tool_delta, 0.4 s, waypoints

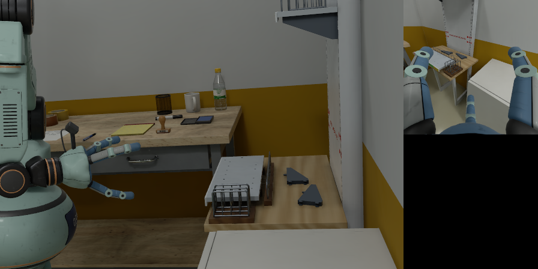R -203 305 1103, 89 7 46, 38 44 -81, 142, tips 0 -82 147, 71 41 147, -71 41 147. Base. Camera 1337, -2 23 97, 100 9 0

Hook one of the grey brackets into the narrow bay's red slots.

R500499500 B530570468
